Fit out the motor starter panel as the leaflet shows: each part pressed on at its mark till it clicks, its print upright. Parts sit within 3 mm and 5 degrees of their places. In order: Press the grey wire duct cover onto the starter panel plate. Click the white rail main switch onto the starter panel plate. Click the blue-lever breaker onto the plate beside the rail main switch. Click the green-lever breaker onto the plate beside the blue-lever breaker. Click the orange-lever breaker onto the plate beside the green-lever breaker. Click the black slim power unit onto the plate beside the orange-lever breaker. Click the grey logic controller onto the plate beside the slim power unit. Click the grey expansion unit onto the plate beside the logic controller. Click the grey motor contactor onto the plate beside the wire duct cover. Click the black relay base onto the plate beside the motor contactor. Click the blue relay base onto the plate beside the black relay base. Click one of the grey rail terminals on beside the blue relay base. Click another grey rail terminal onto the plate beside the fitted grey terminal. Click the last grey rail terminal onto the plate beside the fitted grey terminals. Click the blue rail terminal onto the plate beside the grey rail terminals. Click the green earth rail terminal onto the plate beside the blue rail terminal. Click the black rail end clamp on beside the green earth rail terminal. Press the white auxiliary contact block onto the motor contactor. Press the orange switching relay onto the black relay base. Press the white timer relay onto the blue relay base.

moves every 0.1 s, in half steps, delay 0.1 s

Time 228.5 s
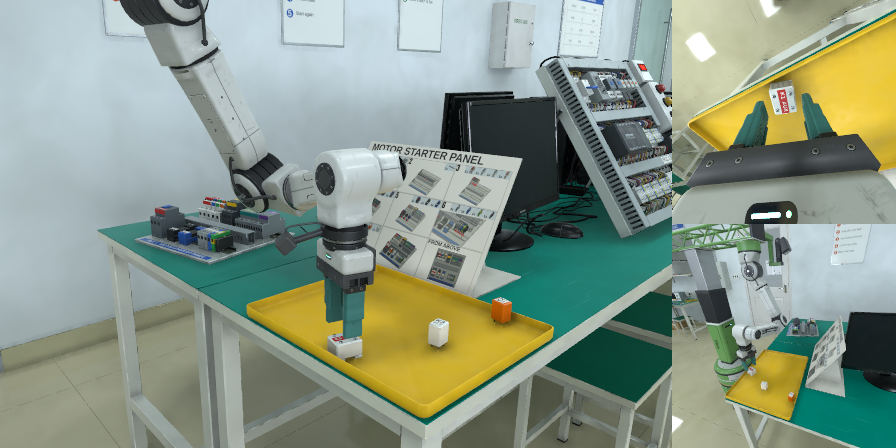C516 R502593433500600500457500590049e462549504

hold
hold
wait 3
R500512500
R500524500
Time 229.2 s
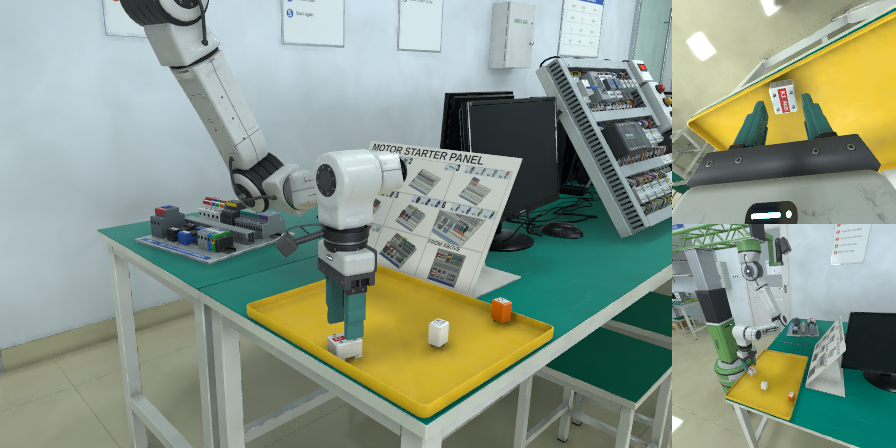C516 R502593433500600500457500590049e462549505

R500532500
R500534500
R500528500
R500516500
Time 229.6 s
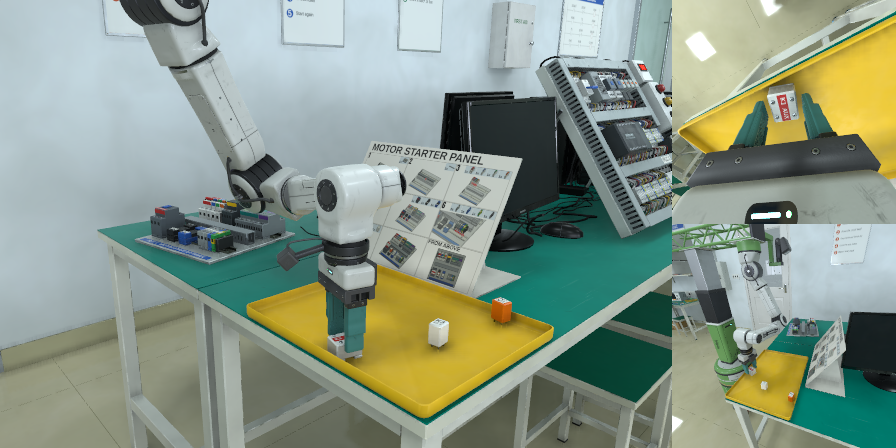C516 R502600433500600500457500590049e460550505

R500506500
R500502500
hold
R500500500500498500460
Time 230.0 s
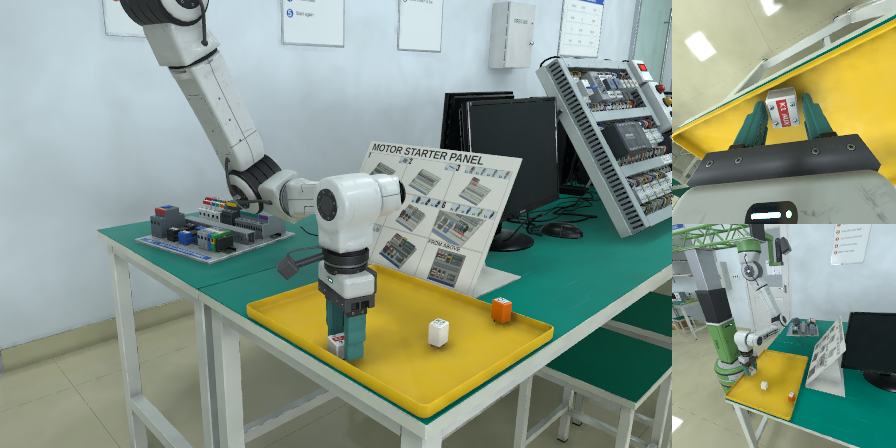C516 R502601433500600500457500590049e460550505

R500500500500498500460
R500500500500500500460
hold
hold
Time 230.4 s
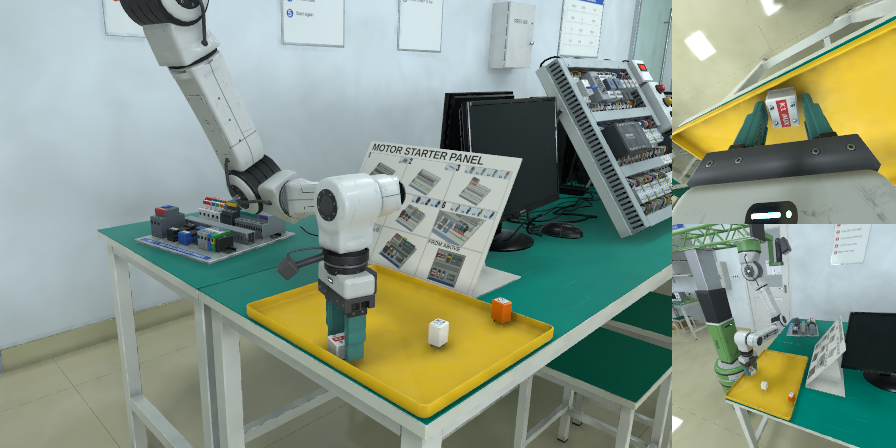C516 R502602433500600500456500590044e460550505

R500500500500500500460
R500500500500500500464
hold
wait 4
Re490504496
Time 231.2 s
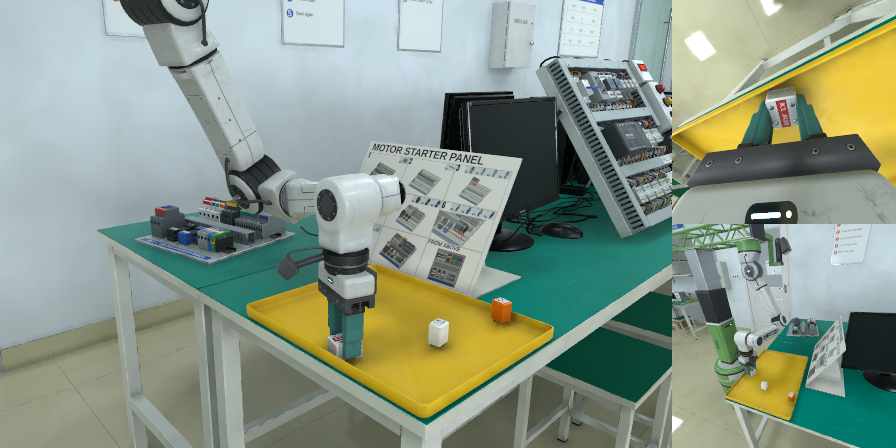C516 R502602433500600500456500590035e460550505

Re473514485
Re459522475
Re454522468
Re455520466
